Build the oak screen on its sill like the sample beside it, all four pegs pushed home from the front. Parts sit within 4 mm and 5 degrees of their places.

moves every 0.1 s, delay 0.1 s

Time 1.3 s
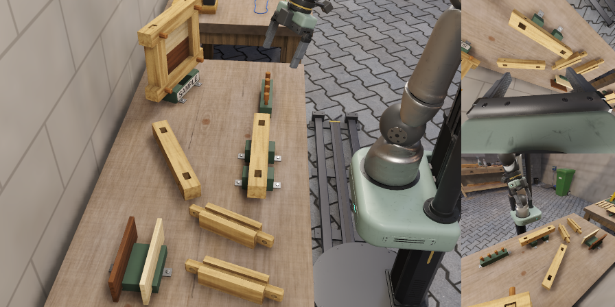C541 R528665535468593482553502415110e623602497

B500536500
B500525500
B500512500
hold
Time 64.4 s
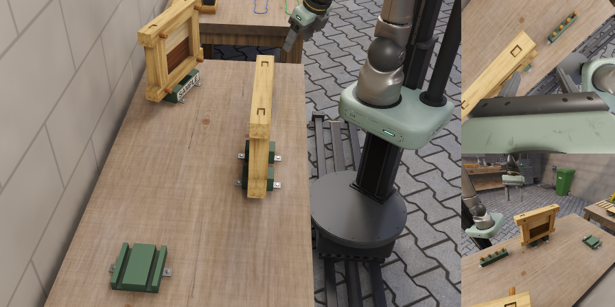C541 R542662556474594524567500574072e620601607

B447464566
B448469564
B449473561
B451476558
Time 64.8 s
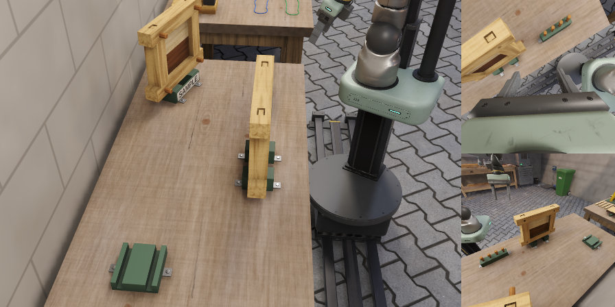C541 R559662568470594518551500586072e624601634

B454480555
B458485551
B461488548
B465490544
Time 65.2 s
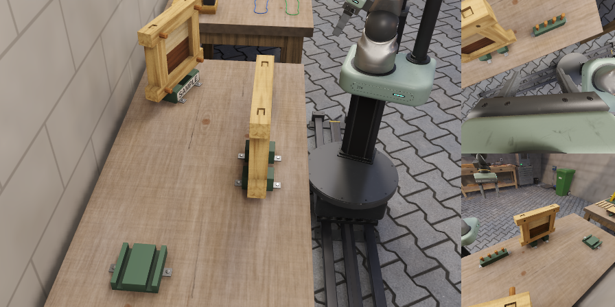C541 R577662580467594512533500594072e629601660

B469492539
B473495534
B477496530
B481497525
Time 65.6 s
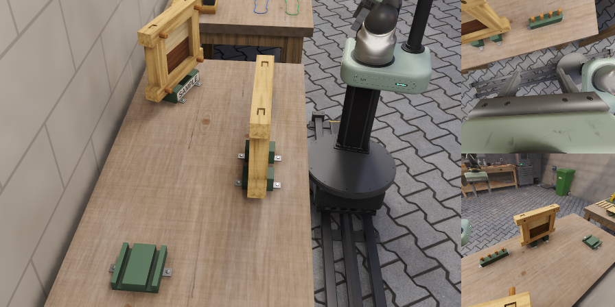C541 R588662587466594508523500597072e631601670

B485498520
B489498515
B493500509
B497500504
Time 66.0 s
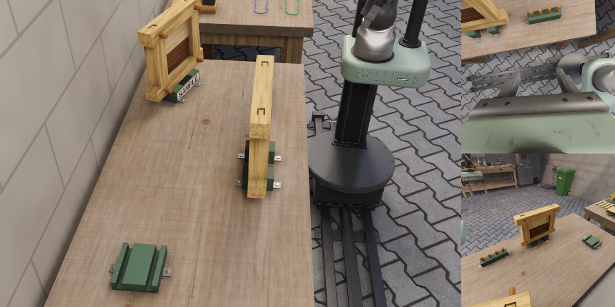C541 R595662592466594506516500599072e633601677

hold
hold
hold
hold
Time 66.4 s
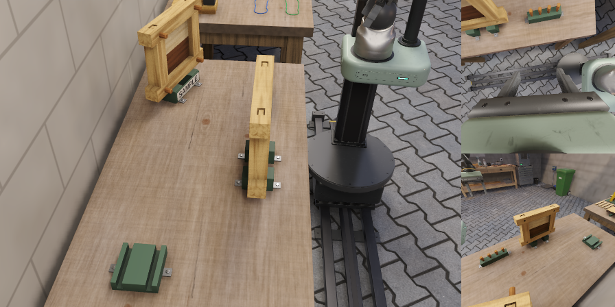C541 R595662592465594506516500599072e632601677

hold
hold
hold
R494503501500497500466
R487508502500494500500
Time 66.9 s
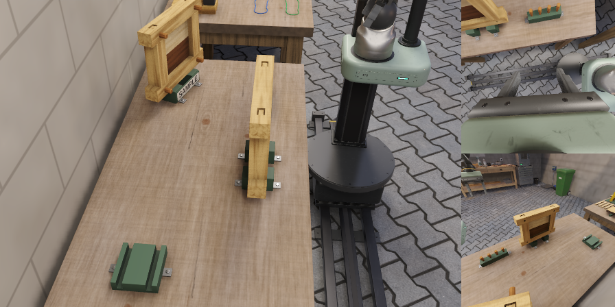C541 R595662592465594506516500599072e632601677

R478514503500490500500
R471518504500486500500
R466521505500484500500
R464523505500483500500
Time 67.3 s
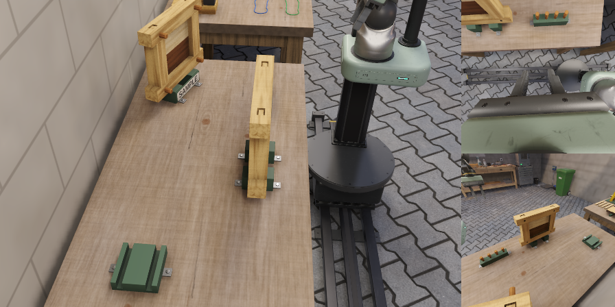C541 R584669594465594500498500600038e632601679

R464525505500482500500
R464526506500482499500
R464526505500483499500
R464528505500483500500
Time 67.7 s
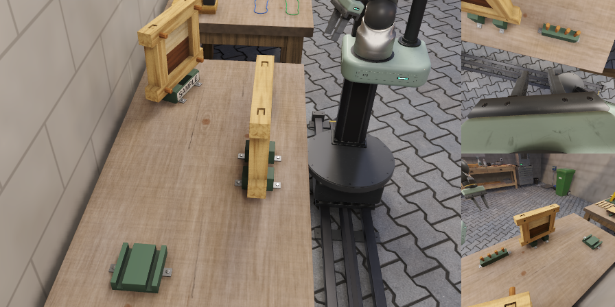C541 R570679596467594492475500597038e630601678

R464529506500482501500
R464530506500482500500
R464531505500483500500
R464532505500483500500
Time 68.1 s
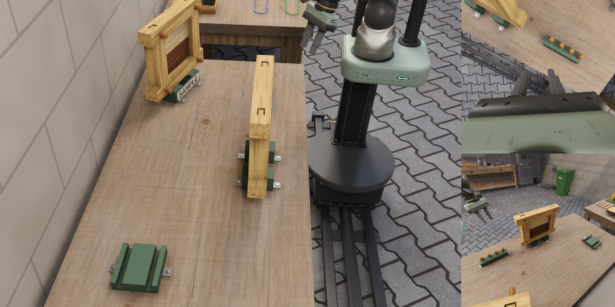C541 R554692598471594484450500587038e626601670

R465532506500482500500
R465533506500482500500
R468533505500484500500
R471532503500486501500
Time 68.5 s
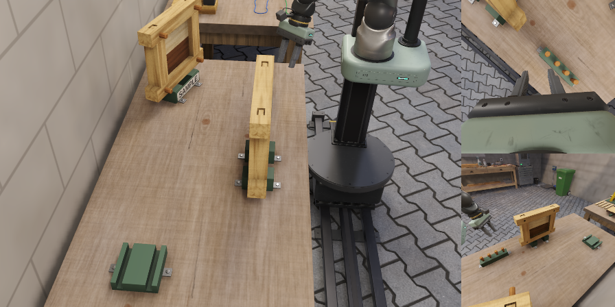C541 R537708601478595476427500569038e612606656

R479529501500489501500
R486525499500493500500
R493518498
R497512498
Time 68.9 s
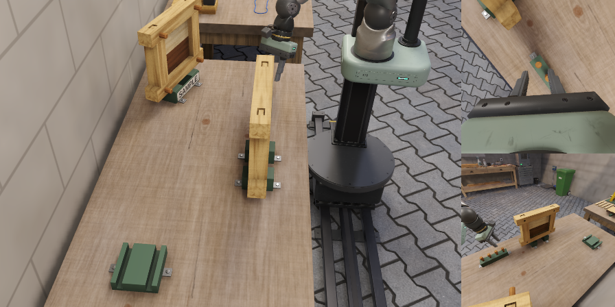C541 R529719601481595473419500558038e603610652

R499505499
hold
hold
hold
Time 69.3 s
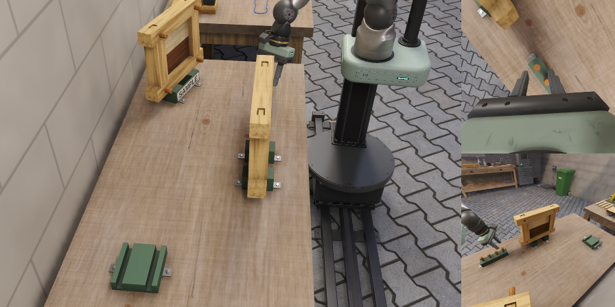C541 R528723600481594473418500558038e601611650

R500509498500499500500
R499518496
R497523494
R497522495
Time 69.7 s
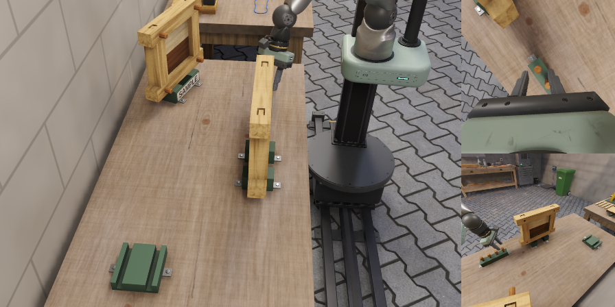C541 R527728599481595473418500557038e599613649

R497518496
R498511497
R499505499
hold
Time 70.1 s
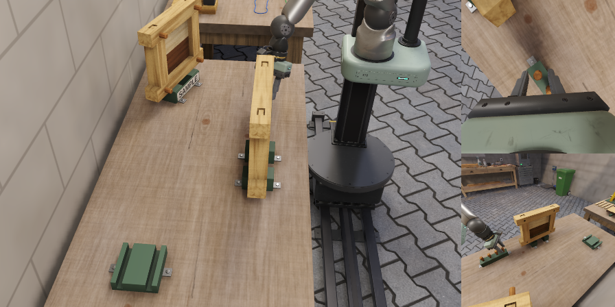C541 R526734597481595473418500557038e594616645

R500500500
R500500500500500500462
hold
hold
hold
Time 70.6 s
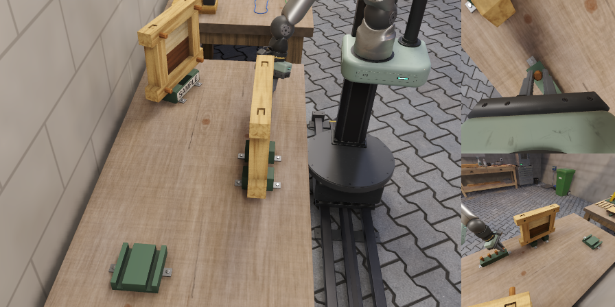C541 R526735597481594473418500557016e594616645

hold
hold
R500491500
R500480499
R501467499
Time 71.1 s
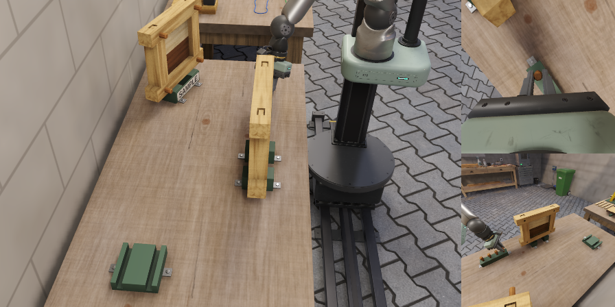C541 R526733597481594473418500557016e595616646

R503460496501500501500
R511470484503498507500
R520487470505497512500
R523501461506496515500
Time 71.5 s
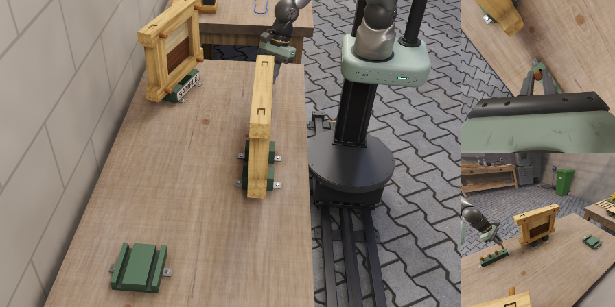C541 R528719594477594474417495556016e604611648

R522507459506495517500
R519509458506495517500
R517509458506496517500
R515508458506496518500
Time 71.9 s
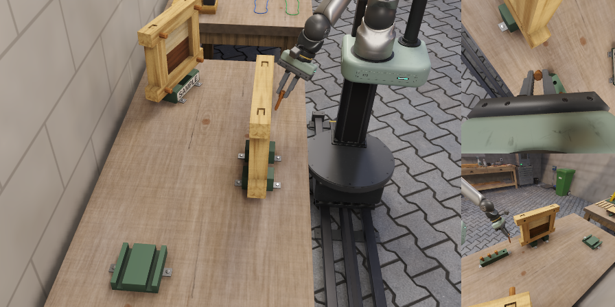C541 R539721575454587481418467548016e623616628

R514507457506495518500
R512507458506495517500
R511507458506495517500
R510507458506495518500
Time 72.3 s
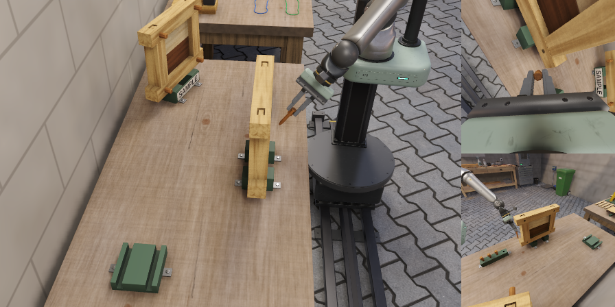C541 R544724558436576485426446539016e640628613

R508507459506495518500
R507507459506495517500
R506507459506495517500
R505507459506495517500
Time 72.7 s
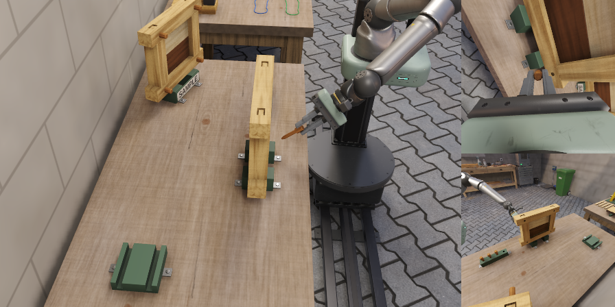C541 R548727540420558485441425528016e658652599

R504507459506495517500
R502506459506496517500
R500506459506495517500e500561488
R498506459506495518500e491558490
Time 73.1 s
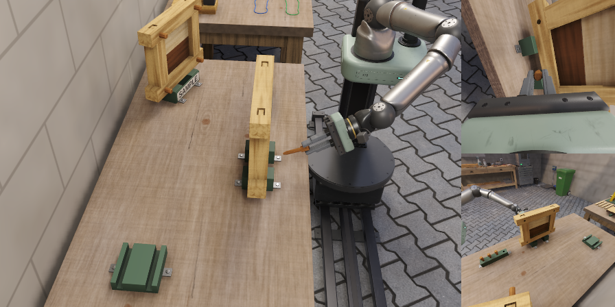C541 R549730519407534484464408516016e663684590

R497506459506495518500
R494505461506495516500
R492506463506495515500
R487505470505496513500
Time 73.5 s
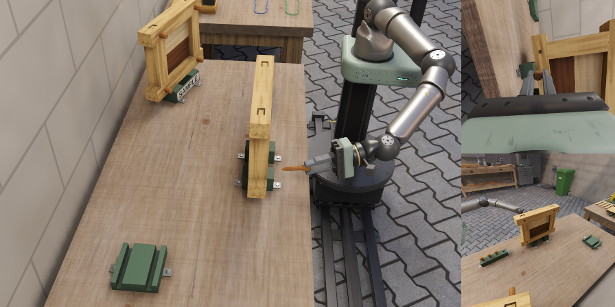C541 R548732504403514480485401506016e655700587

R484504479503497510500
R484502490502498505500
R487501497
hold
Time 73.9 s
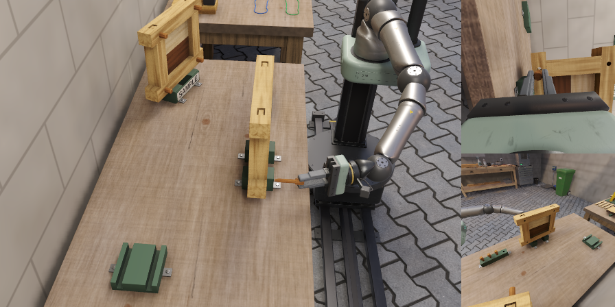C541 R541734494403500476500400500016e639711585

R498499500
hold
R499500500
hold
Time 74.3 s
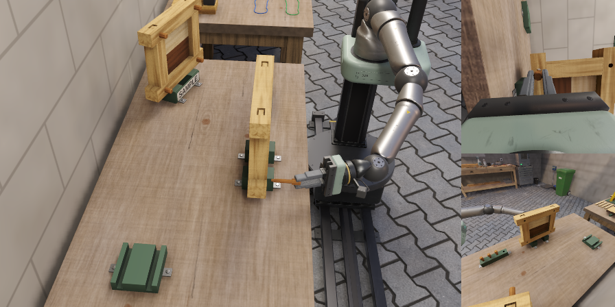C541 R540734494403501476499400500016e639711585

R499500500
R496500501
R492500501499499501500
R490500501
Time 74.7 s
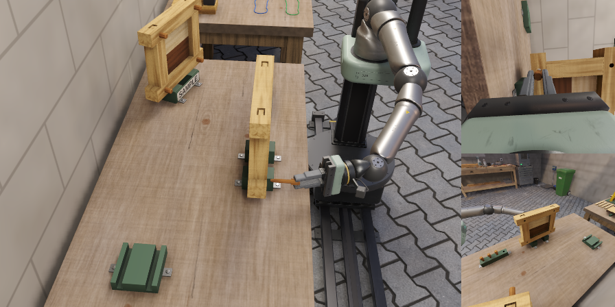C541 R540734494403501476499400500016e638711585

R489500501500500500500
R486500502
R483500502
R481500501
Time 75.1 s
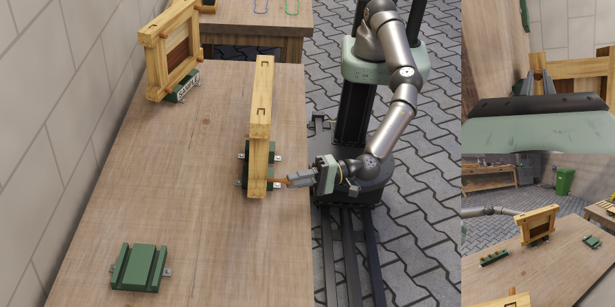C541 R534734495403500475500400500016e634712585

R480500502
R483500502
R486500501
R489500501
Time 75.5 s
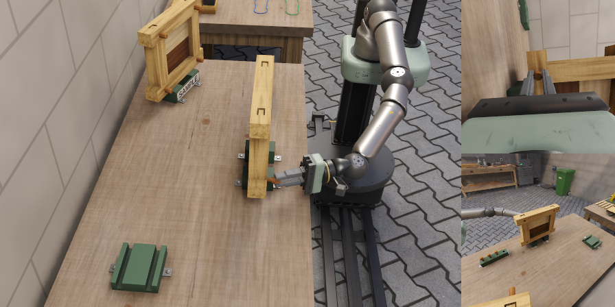C541 R526734495403500475500400500016e628712586

R491500501
R495500500
hold
hold
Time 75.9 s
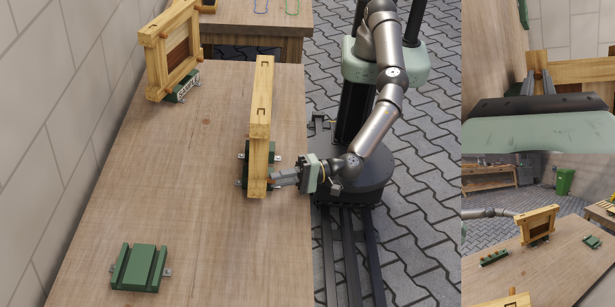C541 R524734495403500475500400500016e624712586

R497500501
R498500501
hold
R498500501500500500518
hold
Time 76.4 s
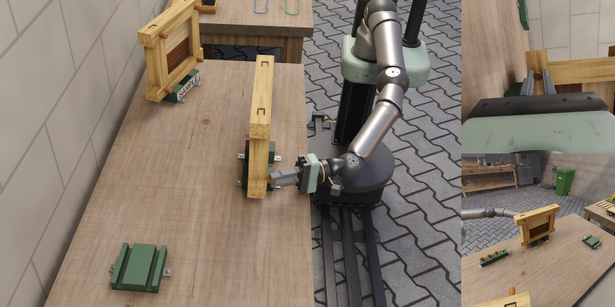C541 R523734495403500475500400500030e625712586

hold
hold
R501500500
hold
hold
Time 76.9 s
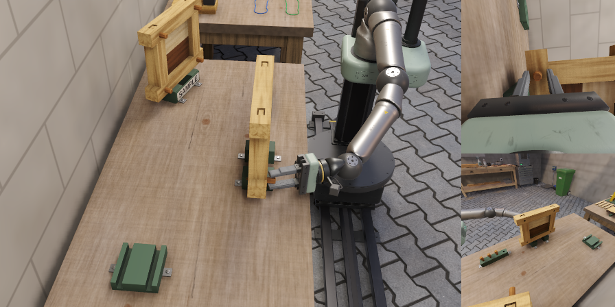C541 R523734496403500475500400500034e625712586

hold
R509500499
R518500500500501499500
R525498511498502495500
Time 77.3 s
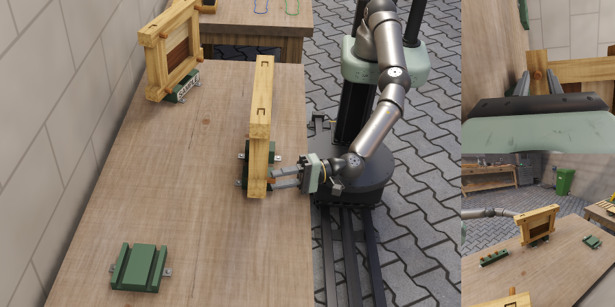C541 R527734495403501475499400500034e629712585

R525496527496503490500e559479499
R520493538495504486500e557467502
R510494545494505484500e544456504
R505495548494505483500
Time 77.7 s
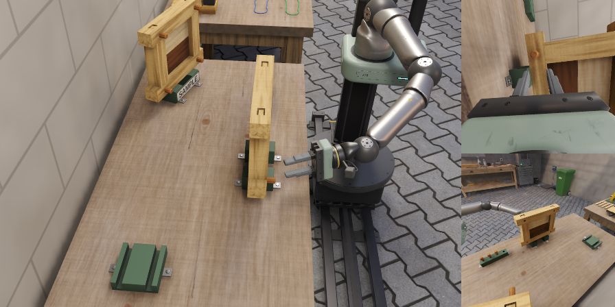C541 R535732511404517480481402508034e652698586

R505495548494505482504
R504494548494506482500
R503494548494506482500
R502494547494505483500
